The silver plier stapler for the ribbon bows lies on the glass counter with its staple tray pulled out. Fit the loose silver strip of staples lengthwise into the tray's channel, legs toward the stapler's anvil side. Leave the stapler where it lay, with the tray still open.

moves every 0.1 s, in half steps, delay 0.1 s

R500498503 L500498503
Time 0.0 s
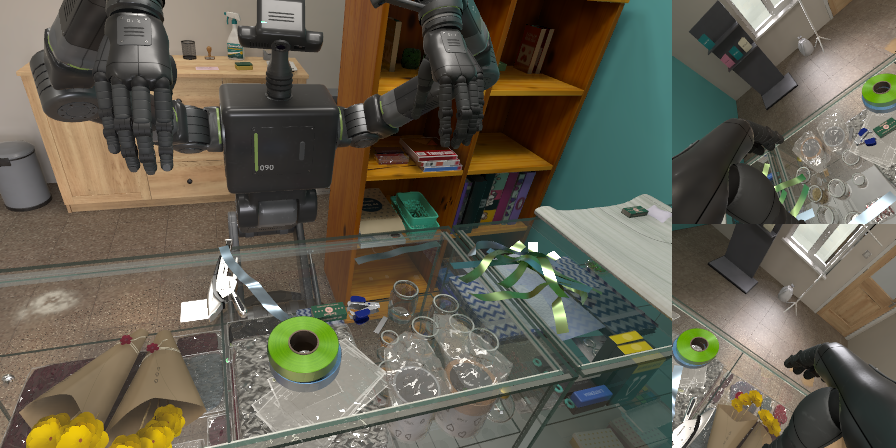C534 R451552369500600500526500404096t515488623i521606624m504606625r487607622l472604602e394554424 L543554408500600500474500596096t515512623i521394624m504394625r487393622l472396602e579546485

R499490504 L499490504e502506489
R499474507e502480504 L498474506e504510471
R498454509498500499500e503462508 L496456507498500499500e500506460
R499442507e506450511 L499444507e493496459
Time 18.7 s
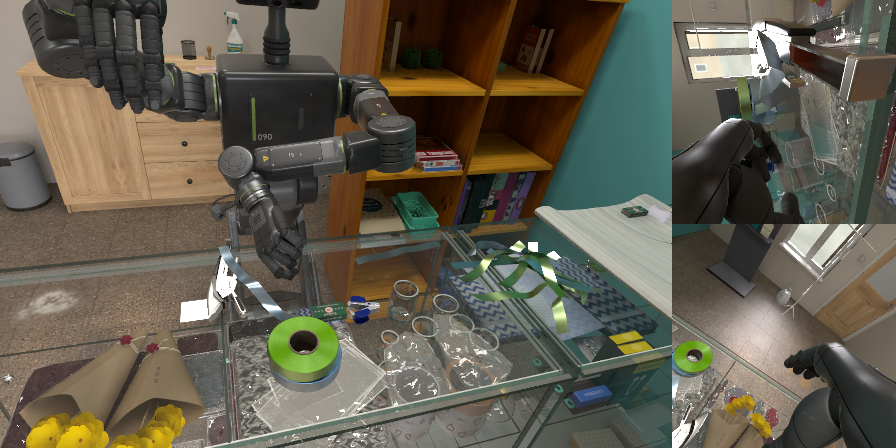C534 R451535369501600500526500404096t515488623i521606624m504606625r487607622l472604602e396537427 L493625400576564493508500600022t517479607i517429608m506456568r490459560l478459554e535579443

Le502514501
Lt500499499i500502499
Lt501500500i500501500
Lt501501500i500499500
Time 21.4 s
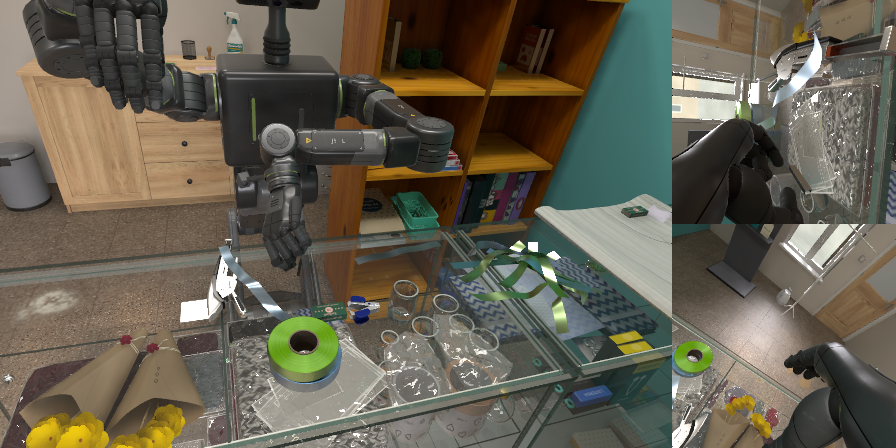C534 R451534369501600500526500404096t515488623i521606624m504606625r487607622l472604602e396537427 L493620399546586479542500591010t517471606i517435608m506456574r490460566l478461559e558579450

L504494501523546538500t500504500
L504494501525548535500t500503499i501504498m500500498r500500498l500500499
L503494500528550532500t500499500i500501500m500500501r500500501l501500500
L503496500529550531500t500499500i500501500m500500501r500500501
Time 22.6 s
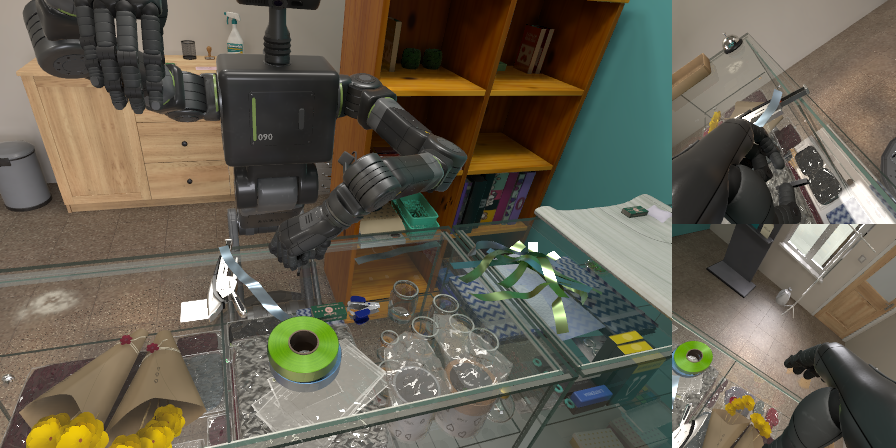C534 R451534369500600500526500404096t515488623i521606624m504606625r487607622l472604602e395537427 L492621400498598520599500510007t517469606i518437608m506456574r490460566l478461560e560590451

L500508503511522502500
L500510503506510500500
L503510503501504498500
L503506503
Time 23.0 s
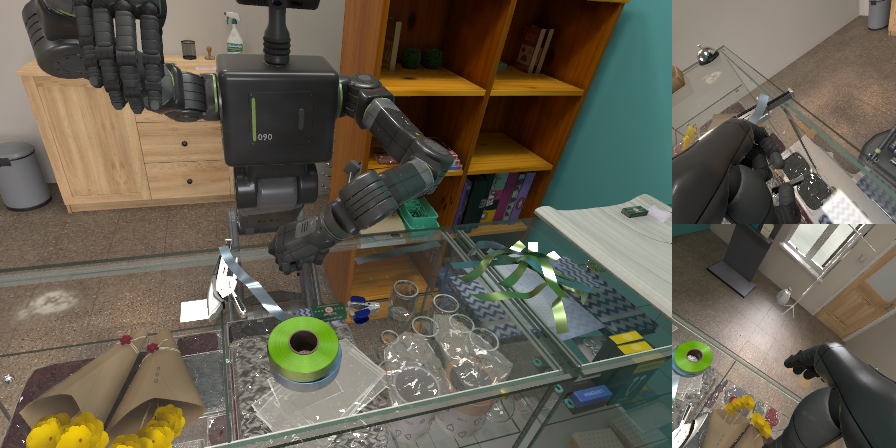C534 R451534369500600500526500404096t515488623i521606624m504606625r487607622l472604602e395537427 L492623400500597526600500500007t517469606i518437608m506456574r490460566l478461560e555590449

hold
hold
hold
L500500500500496500500
L501504498500492500500
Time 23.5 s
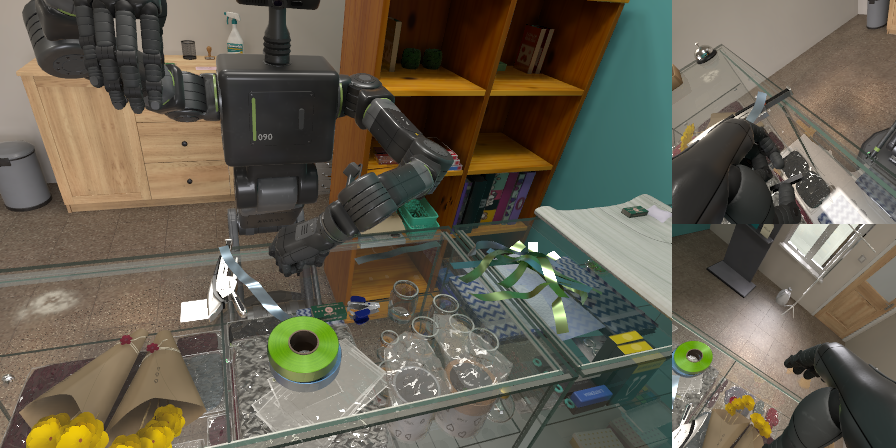C534 R451534369501600500526500404096t515488623i521606624m504606625r487607622l472604602e395537427 L492623400500597526600500501007t517469606i518437608m506456574r490460566l478461560e555591449

L501508498500492500500e507500504
L502510501500494500500
L500508503
L502506504
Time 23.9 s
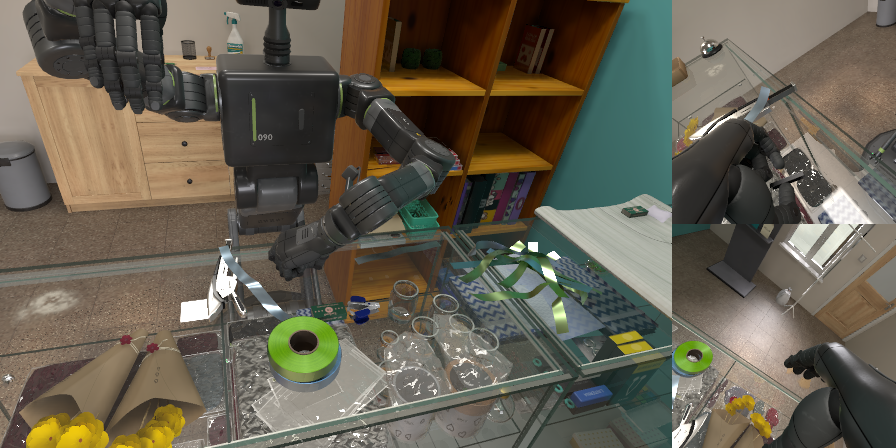C534 R451534369500600500526500404096t515488623i521606624m504606625r487607622l472604602e395537427 L492626399499597526600500505007t517469606i518437608m506456574r490460566l478461560e556591450

hold
L502500501
Lt500497500i500502500
L500498503t500495500i500505500
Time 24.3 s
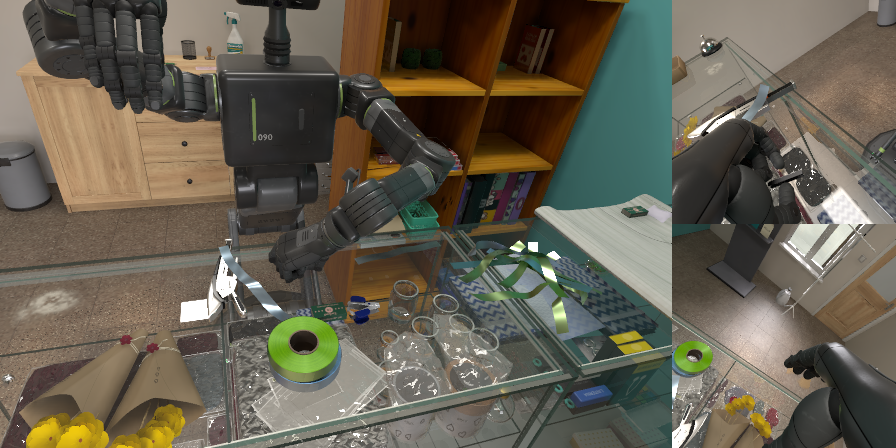C534 R451534369500600500526500404096t515488623i521606624m504606625r487607622l472604602e395537427 L492626399499597526600500505007t517468606i518437608m506456574r490460566l478461560e556591450

hold
Li500505500
Li500505500
Lt500499500i500505500
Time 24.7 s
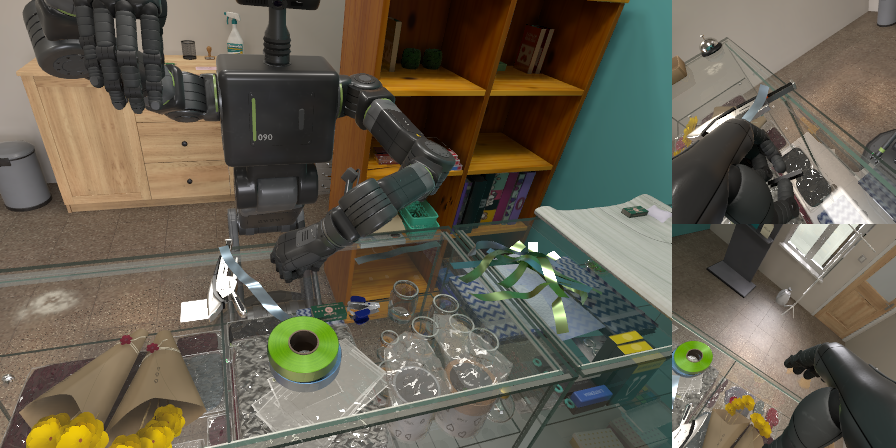C534 R451534369500600500526500404096t515488623i521606624m504606625r487607622l472604602e395537427 L492626399499597526600500505000t517464606i518443608m506456574r490460566l478461560e556591450

Lt500498500i500505500
Lt500497500i500504500
Lt500501499i500501499
Lt500500499i500501499m500500498r500500499l501500499
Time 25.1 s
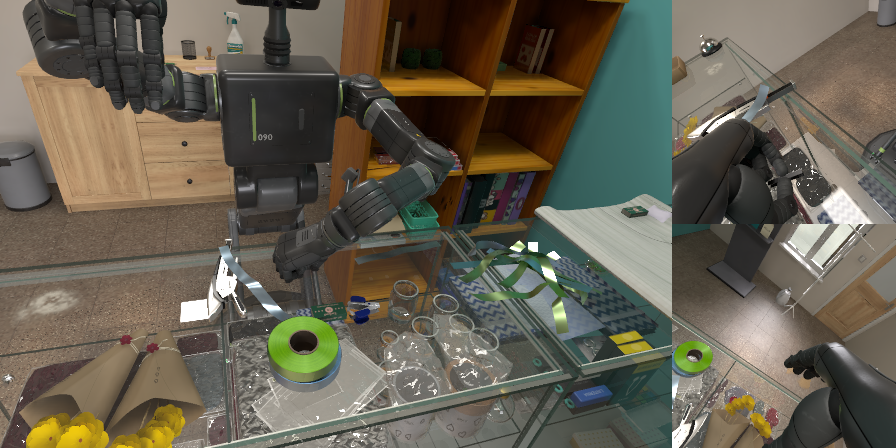C534 R451534369500600500526500404096t515488623i521606624m504606625r487607622l472604602e395537427 L492626399499597526600500505000t517463607i519446609m506456574r490460566l478461560e556591450

Lt501499499i501503499m500500497r500500498l501500498
Lr500500497
Li500502499m500500498l500500498
Lt500498499
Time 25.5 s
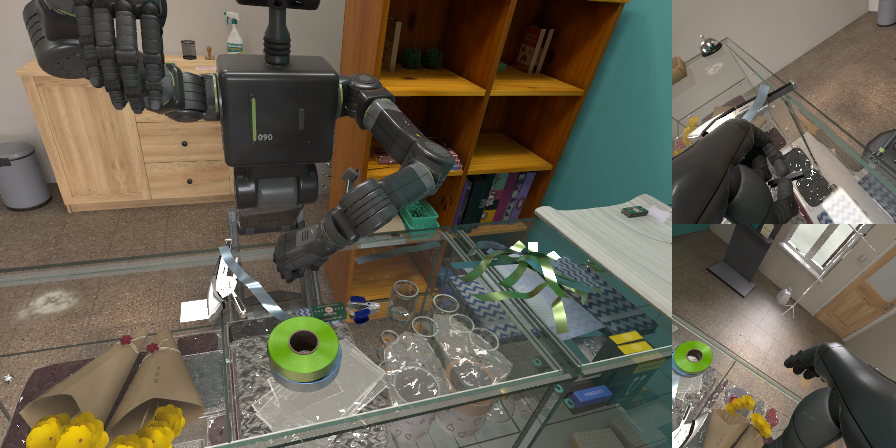C534 R451534369500600500526500404096t515488623i521606624m504606625r487607622l472604602e395537427 L492626399499597526600500505000t518464606i519447608m506456571r490460563l479461557e556591450

hold
Lr500499499
L502496501
L502492501
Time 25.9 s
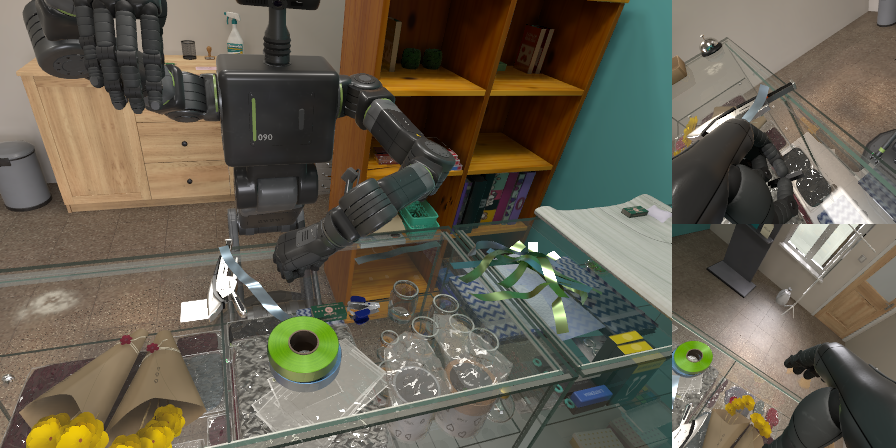C534 R451534369500600500526500404096t515488623i521606624m504606625r487607622l472604602e395537427 L492626399499597526600500505000t517464606i519447608m506456571r490459562l479461557e556591450

L500486503
L502478504
L502472504
L503470503
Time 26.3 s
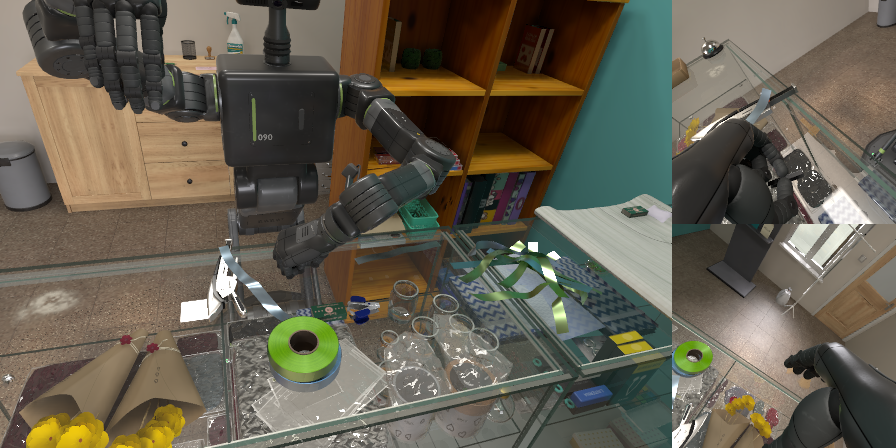C534 R451534369500600500526500404096t515488623i521606624m504606625r487607622l472604602e395537427 L492623399499597526600500505000t517464606i519447608m506456571r490459562l479461557e556590450

L500474503
L500480503
L500486503
hold
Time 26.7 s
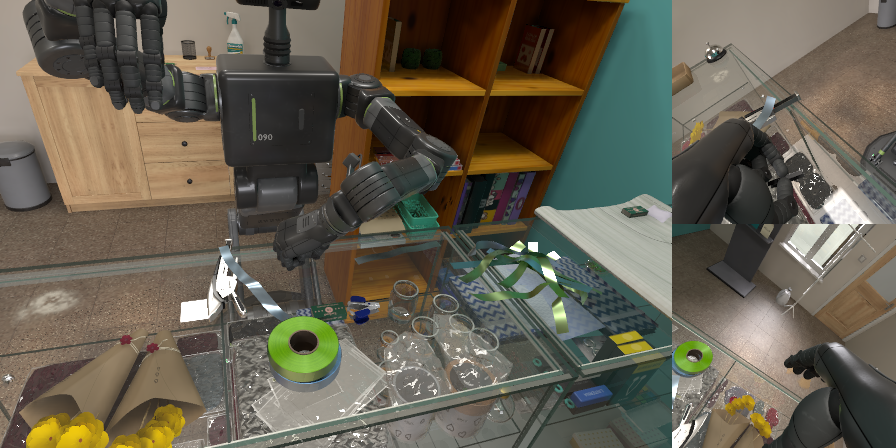C534 R451534369501600500526500404096t515488623i521606624m504606625r487607622l472604602e395537427 L492619399499597526600500505000t517464606i519447608m506456571r490459562l479461557e556588449

hold
hold
L492494506
L478488510500498500500
L460488518502496501500
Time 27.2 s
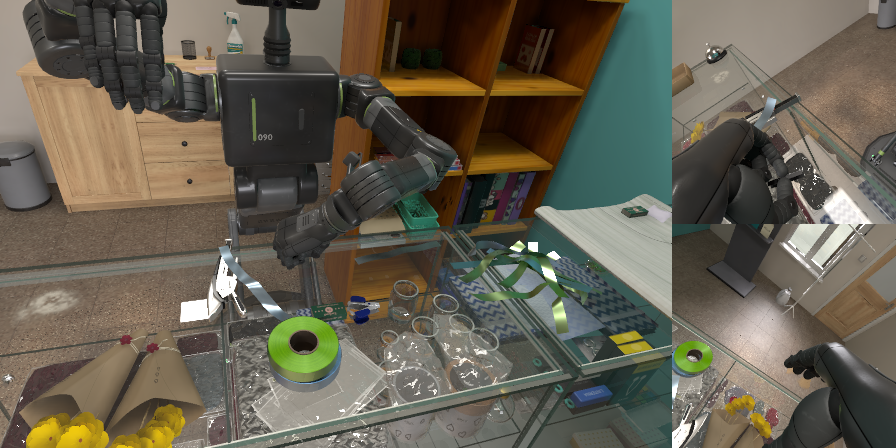C534 R451534369500600500526500404096t515488623i521606624m504606625r487607622l472604602e395537427 L491618400499597526600500505000t517464606i519447608m506456571r490459562l479461557e555588449

L445490524503494500500
L428494531504490501500e482500493
L413494536504490501500e475498492
L405496539503490503500
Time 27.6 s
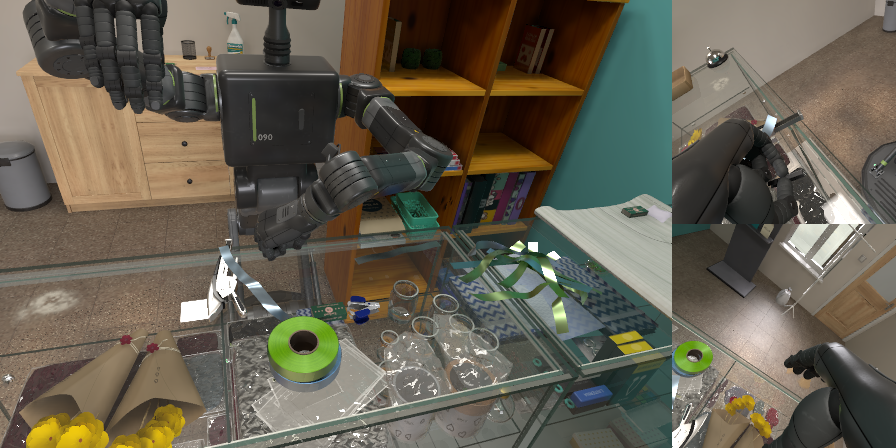C534 R451534369500600500526500404096t515488623i521606624m504606625r487607622l472604602e395537427 L479617404497596528599500510000t517464606i519447608m506456571r490459562l479461557e552588448

L406498538503490503500
L416502533503490503500
L435504523502492501500
L461514511502494501500
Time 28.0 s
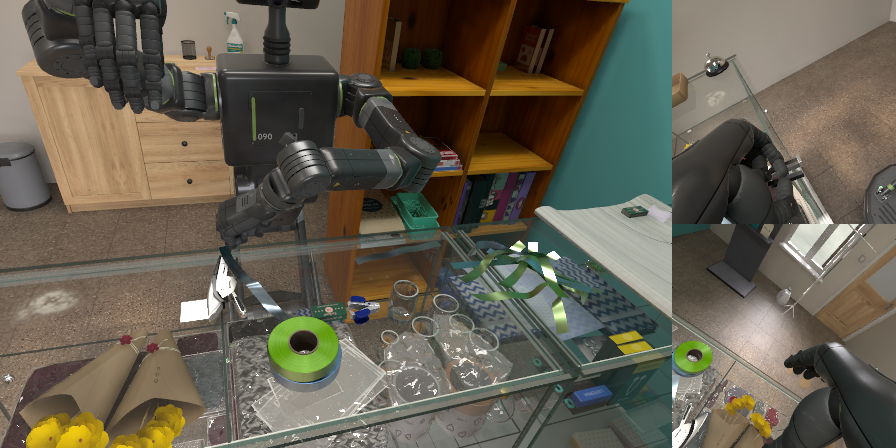C534 R451534369501600500526500404096t515488623i521606624m504606625r487607622l472604602e395537427 L461617411494595530599501516000t517464606i519447608m506456571r490459562l479461557e545589446

L480520501
L495520490
L499512486
L503506484
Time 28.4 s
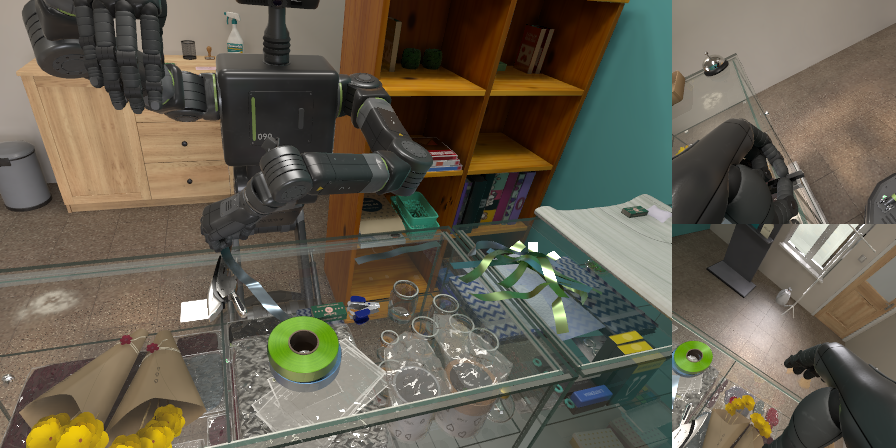C534 R451534369500600500526500404096t515488623i521606624m504606625r487607622l472604602e395537427 L457621410493595531598501518000t517464606i519447608m506456571r490459562l479461557e542591445

L503502487
hold
hold
hold
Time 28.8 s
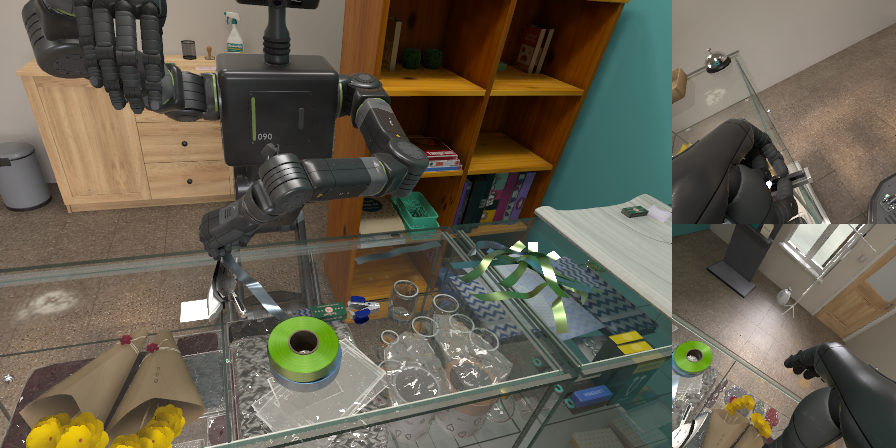C534 R451534369501600500526500404096t515488623i521606624m504606625r487607622l472604602e395537427 L457622408493595531598501518000t517464606i519447608m506456571r490459562l479461557e541591445

L502498501497498497500
L500500500497496495500
L500502500497496495500
hold
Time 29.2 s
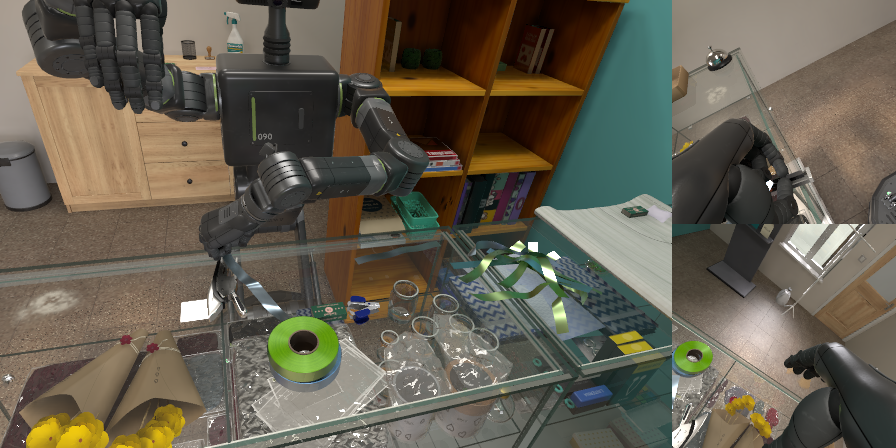C534 R451534369501600500526500404096t515488623i521606624m504606625r487607622l472604602e395537427 L457622407495596529598499520000t517464606i519447608m506456571r490459562l479461557e541590445

L502502504
hold
L503502503
L503502503
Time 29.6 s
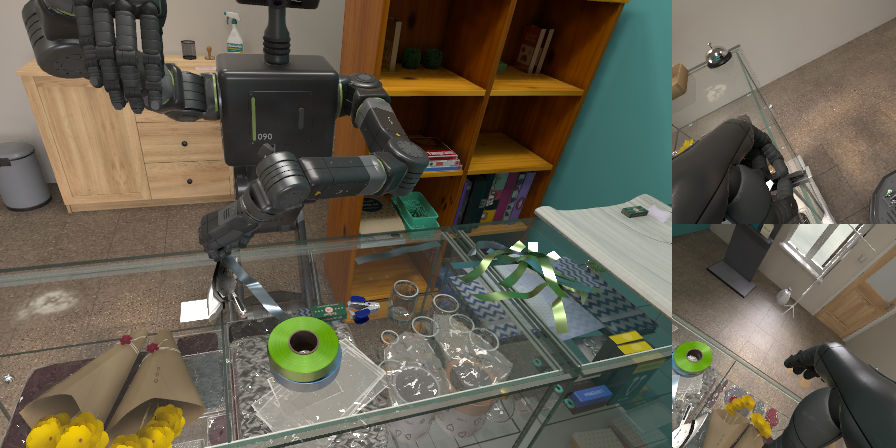C534 R451534369501600500526500404096t515488623i521606624m504606625r487607622l472604602e395537427 L457623407496596529598498520000t517464606i519447608m506456571r490459562l479461557e541590445

hold
L500500503
hold
hold
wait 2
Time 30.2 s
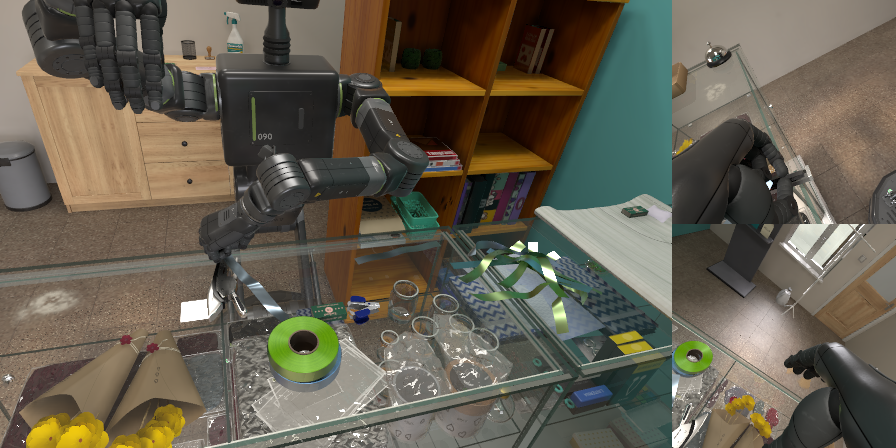C534 R451534369501600500526500404096t515488623i521606624m504606625r487607622l472604602e395537427 L457623407496596529598498520000t517464606i519447608m506456571r490459562l479461557e541591445

Lt500499500
Lt500501500i500501500
Li500499500
Lt500502500i500498500
Lt500502500i500497500
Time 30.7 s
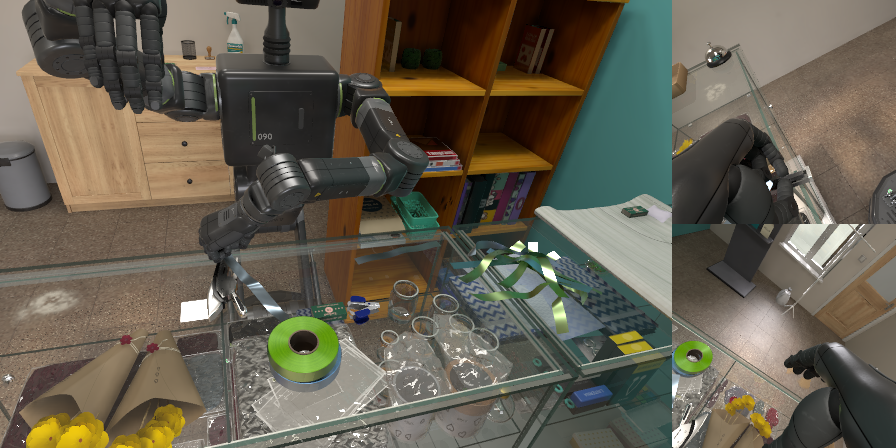C534 R451534369501600500526500404096t515488623i521606624m504606625r487607622l472604602e395537427 L457623407496596529598498520000t517465606i519446608m506456571r490459562l479461557e541591445

Lt500503500i499497500
Lt500506501i499492500m500500501r500500501l500500501
Lt500504500m500500502r500500502l500500502
Lt500501500m500500502
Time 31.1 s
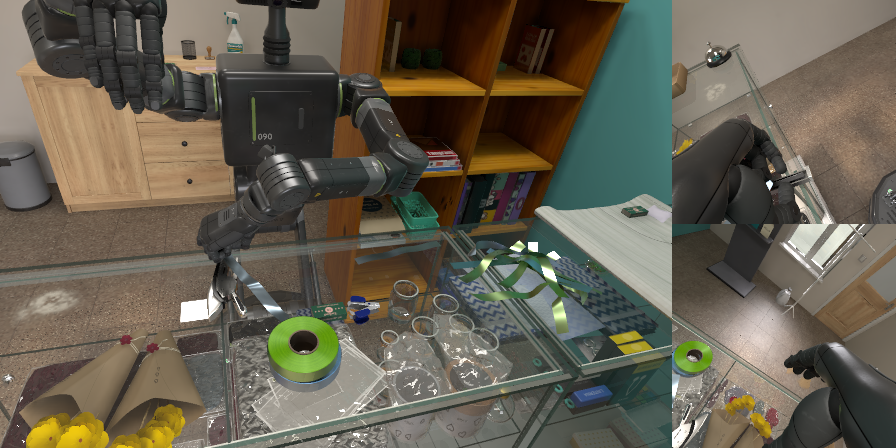C534 R451534369501600500526500404096t515488623i521606624m504606625r487607622l472604602e395537427 L457623407496596529598498520007t517470607i518439608m506456572r490459563l479461558e541591445

Lt500498500m500500502r500500502
L503494503m500500502l500500501
L503484503r500501501e501486498
L502472504r500501501
L502462504
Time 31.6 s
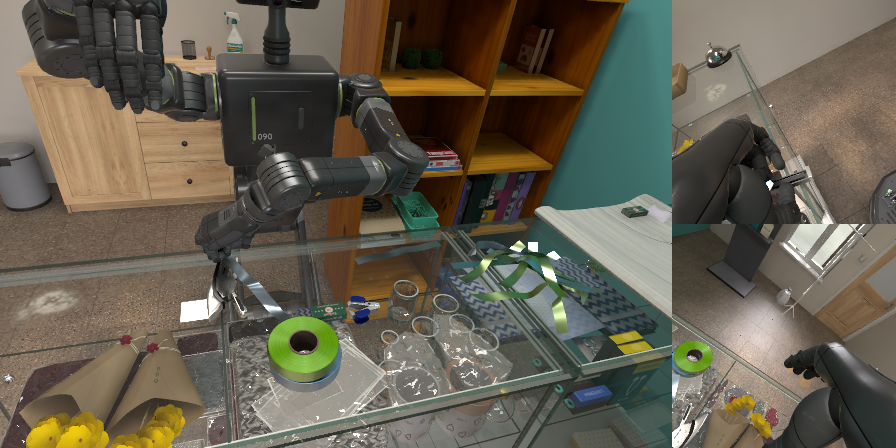C534 R451534369500600500526500404096t515488623i521606624m504606625r487607622l472604602e395536427 L457622407496596529598498520006t517468607i518437608m506457574r490460565l478461559e541589445

L506452511
L513442522
L518442531
L522446535
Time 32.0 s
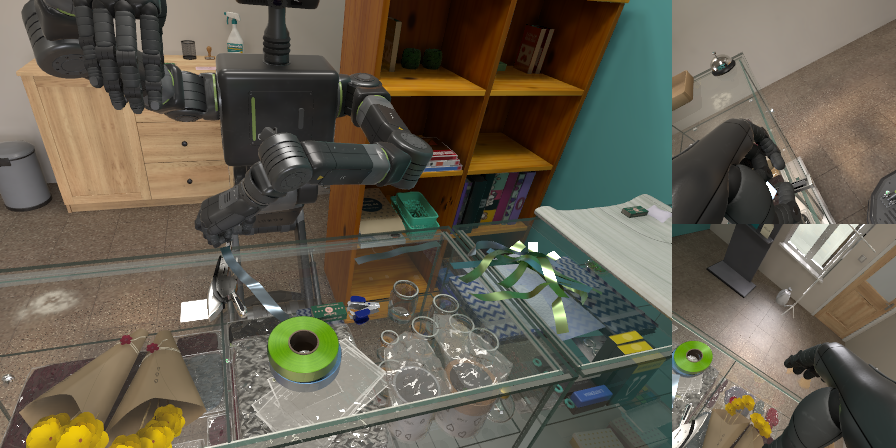C534 R451534369501600500526500404096t515488623i521606624m504606625r487607622l472604602e395537427 L458612410496596529598498520006t517468607i518437608m506456574r490460566l478461559e544584445

L521454534
L519460530
L515466526e523480507
L513474522
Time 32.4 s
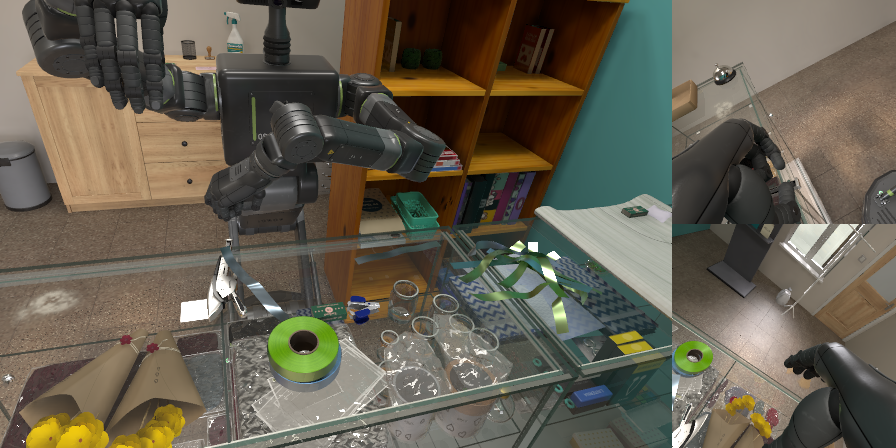C534 R451534369501600500526500404096t515488623i521606624m504606625r487607622l472604602e395537427 L462604416496596528598499520006t517468607i518437608m506456574r490460566l478461559e549581446

L510480516
hold
hold
hold
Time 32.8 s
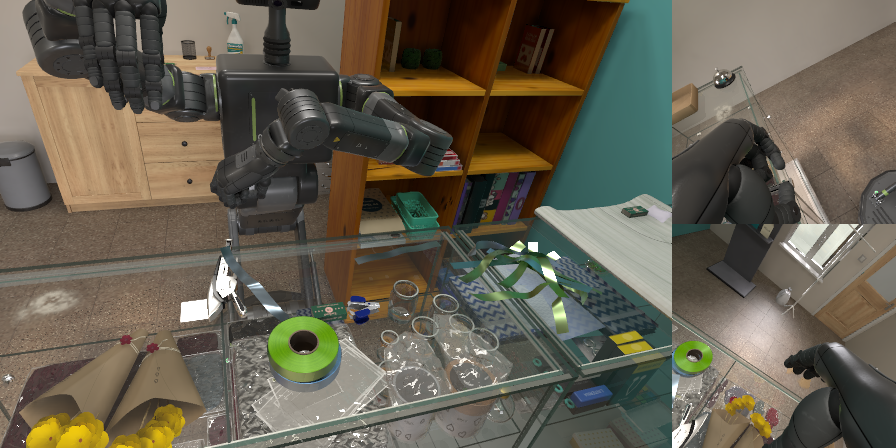C534 R451534369501600500526500404096t515488623i521606624m504606625r487607622l472604602e395537427 L463601418496596529598498520006t517468607i518437608m506456574r490460566l478461559e551579447

hold
hold
hold
hold
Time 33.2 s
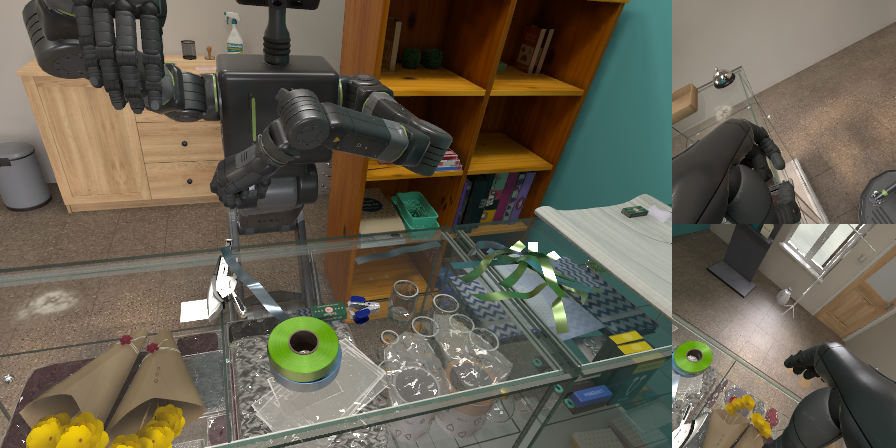C534 R451534369501600500526500404096t515488623i521606624m504606625r487607622l472604602e395537427 L463601418496596529598498520006t517468607i518437608m506456574r490460566l478461559e551579447

hold
hold
hold
hold
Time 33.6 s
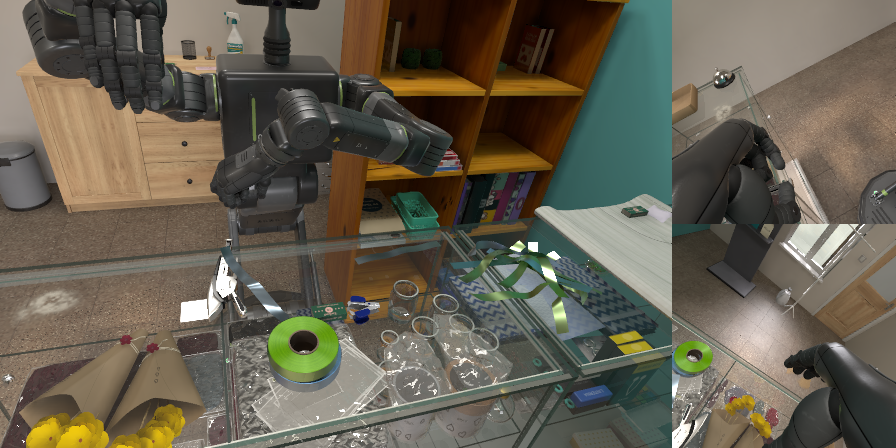C534 R451534369500600500526500404096t515488623i521606624m504606625r487607622l472604602e395537427 L463601418496596529598498520006t517468607i518437608m506456574r490460566l478461559e551579447

done
